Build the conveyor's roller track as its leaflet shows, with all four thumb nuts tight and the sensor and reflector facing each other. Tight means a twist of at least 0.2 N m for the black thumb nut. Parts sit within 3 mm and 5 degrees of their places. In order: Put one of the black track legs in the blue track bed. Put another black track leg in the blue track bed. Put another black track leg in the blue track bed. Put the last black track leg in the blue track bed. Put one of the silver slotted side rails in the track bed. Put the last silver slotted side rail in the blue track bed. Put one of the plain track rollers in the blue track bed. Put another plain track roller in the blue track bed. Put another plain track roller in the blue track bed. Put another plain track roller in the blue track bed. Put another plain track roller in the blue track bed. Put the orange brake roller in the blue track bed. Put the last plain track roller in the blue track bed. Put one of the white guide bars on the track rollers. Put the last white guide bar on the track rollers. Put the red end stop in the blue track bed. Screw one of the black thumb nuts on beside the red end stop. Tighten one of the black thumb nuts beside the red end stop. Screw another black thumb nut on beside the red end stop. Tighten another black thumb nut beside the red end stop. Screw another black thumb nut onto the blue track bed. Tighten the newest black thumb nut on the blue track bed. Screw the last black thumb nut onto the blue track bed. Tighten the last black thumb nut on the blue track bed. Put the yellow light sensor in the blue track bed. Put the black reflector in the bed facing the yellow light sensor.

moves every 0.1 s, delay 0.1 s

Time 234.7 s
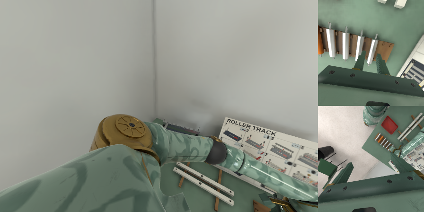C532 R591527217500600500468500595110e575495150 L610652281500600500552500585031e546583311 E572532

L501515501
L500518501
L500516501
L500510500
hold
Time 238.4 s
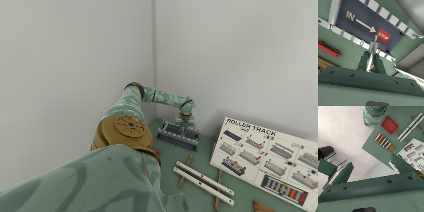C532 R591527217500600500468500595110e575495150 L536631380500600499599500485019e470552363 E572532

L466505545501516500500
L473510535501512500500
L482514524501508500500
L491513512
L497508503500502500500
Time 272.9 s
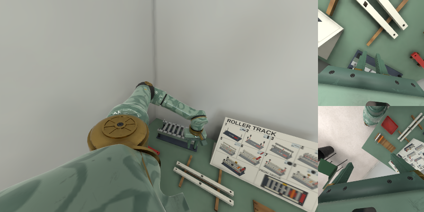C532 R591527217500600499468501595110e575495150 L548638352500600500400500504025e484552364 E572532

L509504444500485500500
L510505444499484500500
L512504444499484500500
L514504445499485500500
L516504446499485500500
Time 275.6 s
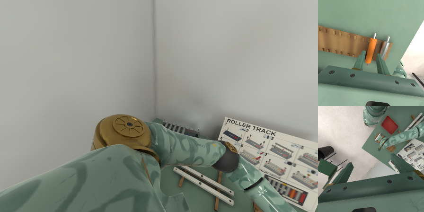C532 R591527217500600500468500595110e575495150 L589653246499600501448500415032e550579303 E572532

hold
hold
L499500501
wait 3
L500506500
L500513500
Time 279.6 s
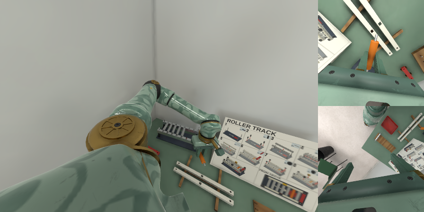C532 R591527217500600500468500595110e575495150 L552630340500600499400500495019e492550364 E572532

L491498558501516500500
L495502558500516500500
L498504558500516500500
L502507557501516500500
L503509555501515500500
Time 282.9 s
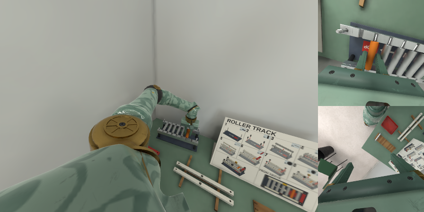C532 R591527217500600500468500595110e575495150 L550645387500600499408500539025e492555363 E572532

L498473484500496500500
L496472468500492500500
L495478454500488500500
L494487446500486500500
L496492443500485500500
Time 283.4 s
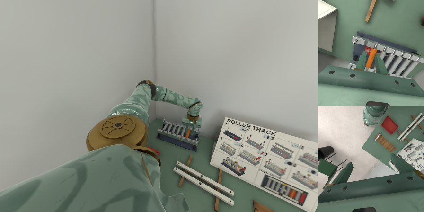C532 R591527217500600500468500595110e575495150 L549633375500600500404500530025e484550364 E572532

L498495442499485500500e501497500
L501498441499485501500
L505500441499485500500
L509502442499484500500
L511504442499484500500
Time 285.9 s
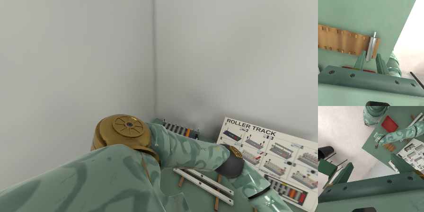C532 R591527217500600500468500595110e575495151 L583651238499600501448500414031e551580299 E572532

hold
L500500501
hold
hold
L500507500
L501514500
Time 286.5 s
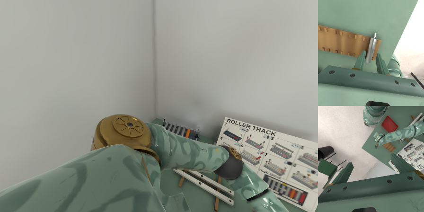C532 R591527217500600500468500595110e575495150 L583653238499600501448500414031e551580299 E572532

L501517500
L500516501
L500510501
L499503500
hold
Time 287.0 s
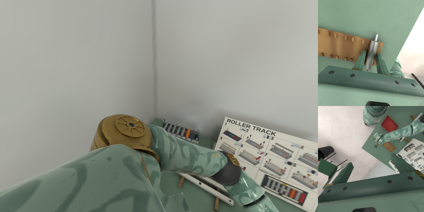C532 R591527217500600500468500595110e575495150 L583660238499600501448500414031e549584297 E572532

hold
hold
L500500500500500500469
hold
hold
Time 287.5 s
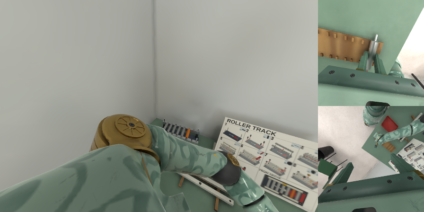C532 R591527217500600500468500595110e575495150 L583660238499600501448500414019e549584297 E572532

hold
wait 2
L500489500
L500478503500501500500
L497471515500504500500
L494470530500508500500e500483536
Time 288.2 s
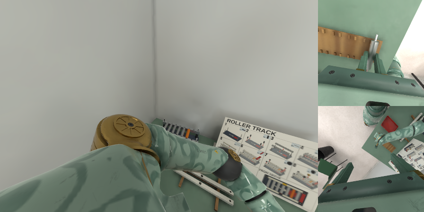C532 R591527217500600500468500595110e575495150 L583654239500600500447500415019e550582299 E572532

L492476544500512500500e494484546
L491484553500515501500e488484550
L490488557500516501500
L491489558500516501500
L490489557501516501500
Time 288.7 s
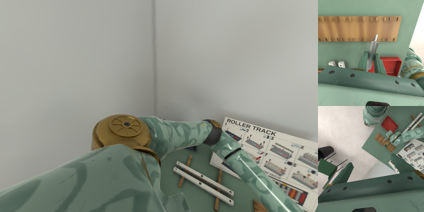C532 R591527217500600500468500595110e575495150 L579644264500600500428500430019e545573322 E572532

L490489557501516501500
L490489558500516500500
L490489558500516500500
L490489558501516500500
L490489557501516501500
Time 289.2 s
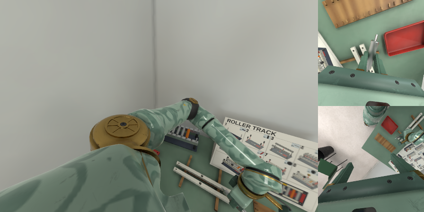C532 R591527217500600500468500595110e575495150 L574638294500600499411500454019e531562345 E572532

L490489557501516501500
L491488557500516500500
L491489557500516500500
L490490557501516500500
L490490557501516501500
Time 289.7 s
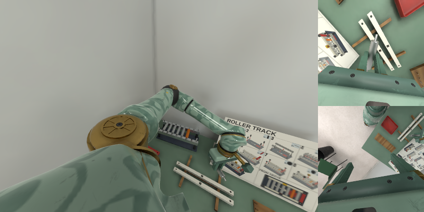C532 R591527217500600500468500595110e575495150 L568632325500600499402500483019e512553358 E572532

L491491557501516501500
L491492557500516500500
L490493557500516500500
L490495557501516500500
L490497557501516500500
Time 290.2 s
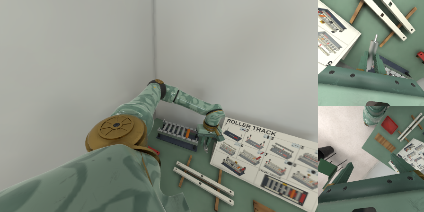C532 R591527217500600500468500595110e575495150 L563628355500600499401500512019e497549363 E572532

L491498556501516500500
L491501554501516500500
L493511543501512500500
L495520528501508500500
L498523513
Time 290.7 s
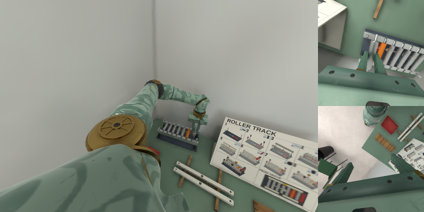C532 R591527217500600500468500595110e575495150 L558631382500600499407500537019e494549363 E572532

L500520503500502500500
L500514499
L500507499
hold
L500500500
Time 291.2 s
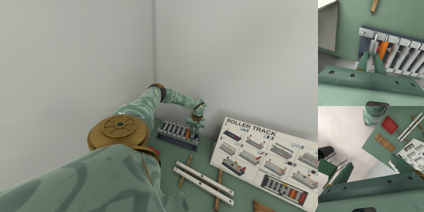C532 R591527217500600500468500595110e575495150 L558639384500600499408500540019e497553363 E572532

hold
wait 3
L500504499
L500508499
L500510500
L499510500
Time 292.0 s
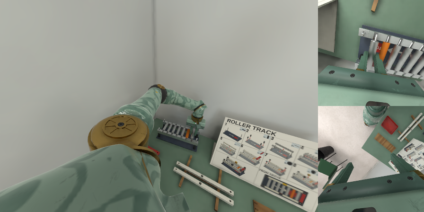C532 R591527217500600500468500595110e575495150 L558641384500600499408500540019e497554362 E572532

L499509500
L500507499
L500504500
hold
hold
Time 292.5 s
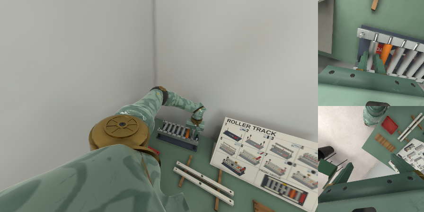C532 R591527217500600500468500595110e575495150 L558645384500600499408500540019e499556362 E572532

hold
L499501500500500500510
L499501500500500500506
hold
hold
hold
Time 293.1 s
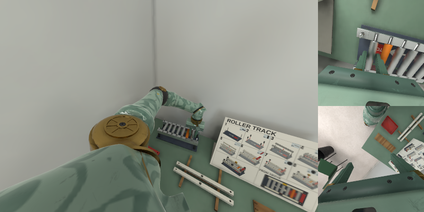C532 R591527217500600500468500595110e575495150 L558645384500600499408500540025e499556362 E572532

hold
L500490500
L499479498500498500500
L491470489500492500500
L481469478500485500500
L477477466500477500500
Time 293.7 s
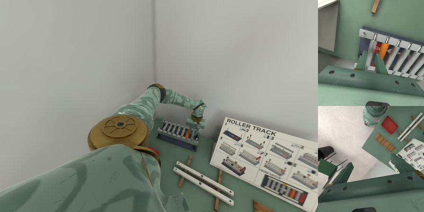C532 R591527217500600500468500595110e575495150 L556638382500600499406500535025e494552363 E572532

L478488456500470500500
L487500449500465501500
L497510445499463501503
L505516445499463500500e515505499
L508517446499464500500e523507498
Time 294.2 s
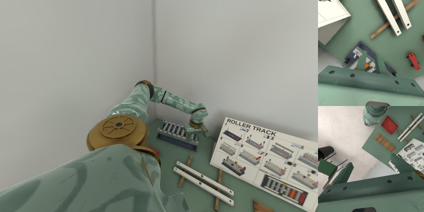C532 R591527217500600500468500595110e575495150 L549633359500600500402500480026e483551364 E572532

L510518447499465500500
L511520448500465500500
L512521450500466499500
L511521454499469499500
L507521470499480500500
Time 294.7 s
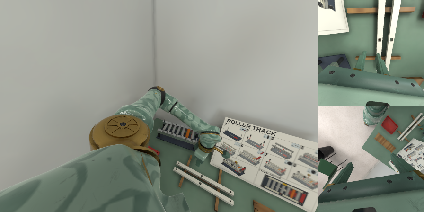C532 R591527217500600500468501595110e575495150 L555644331499600500434500425028e498557362 E572532

L502520488500492500500
L500513498
hold
hold
hold
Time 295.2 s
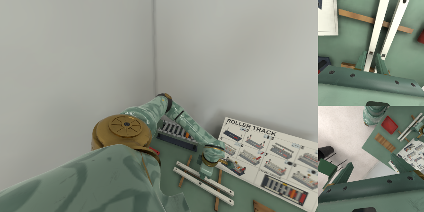C532 R591527217500600500468501595110e575495150 L557652323499600500448500414028e504564359 E572532

L500505501
L500510500
L500512500
L499511500
L499507500
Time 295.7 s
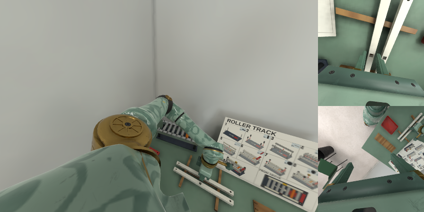C532 R591527217500600500468500595110e575495150 L557656324499600500448500414028e505565358 E572532

hold
hold
L500499499500500500472
hold
hold
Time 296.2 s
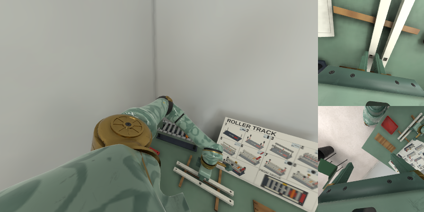C532 R591527217500600500468500595110e575495150 L557657324499600500448500414017e505566358 E572532

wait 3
L500489500
L499477502
L498465511500499500500
L495459523500498500500
L492462537500498500500
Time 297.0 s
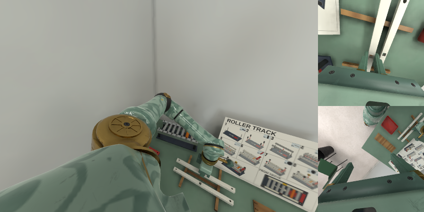C532 R591527217500600500468500595110e575495150 L556649326500600500449500414017e502562360 E572532

L490469547500498500500
L490473553500497501500
L490475554500497501500
L489478554500497500500
L489480554
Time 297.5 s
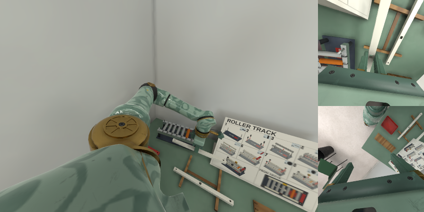C532 R591527217500600500468500595110e575495150 L551632350500600499452499412017e486552364 E572532

L488483556501498500500
L488488557501497501500
L489492557501497500500
L489495558501497500500e501496500
L489498558501497500500e510497501
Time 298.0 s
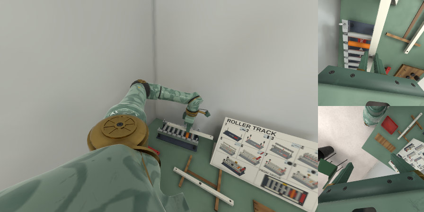C532 R591527217500600500468500595110e575495150 L545624379500600499456499410017e478549364 E572532

L490500556501497500500
L491507545
L494513531501498500500
L497512516
L499508505
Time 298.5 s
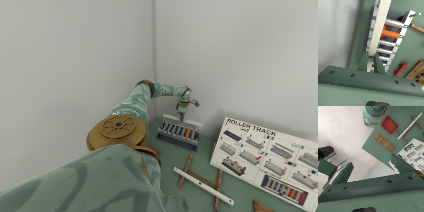C532 R591527217500600500468500595110e575495150 L540627405500600499460499408017e485550364 E572532

hold
hold
hold
L500505499
L500510499499500499500
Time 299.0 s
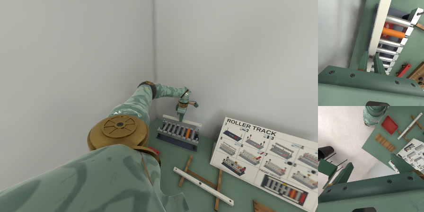C532 R591527217500600500468500595110e575495150 L540629406500600500461500408017e486551364 E572532

L500511499
L500510499
L500510499
L500511500
L500510500
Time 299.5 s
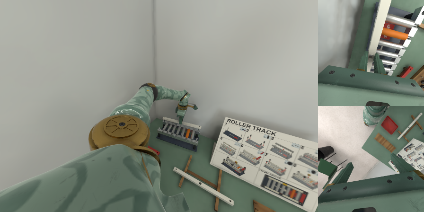C532 R591527217500600500468500595110e575495150 L540634406501600499461499408017e488553364 E572532

L500510499
L500513499
L499517499
L499517499
hold
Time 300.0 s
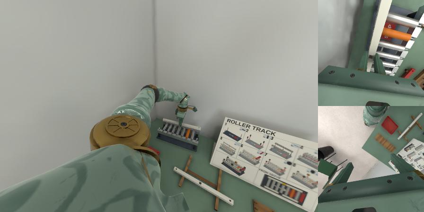C532 R591527217500600500468500595110e575495151 L540639407501600499461500408017e490556364 E572532

hold
L500501500500500500512
hold
L500501500500500500500
hold
